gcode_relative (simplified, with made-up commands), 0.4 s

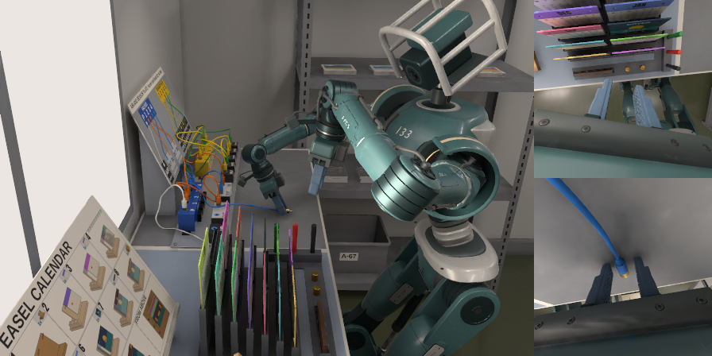R 375 -300 16, -45 5 -89, -7 -100 -2, 32. L 333 167 318, 17 -6 -98, -34 -94 0, 32. Base. Camera 472 1217 807, -3 -91 -41, -100 2 2

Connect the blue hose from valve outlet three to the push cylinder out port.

T1 G91 G1 X0.0 Y0.1 Z0.0 A-0.3 B0.1 C0.0 S6.1
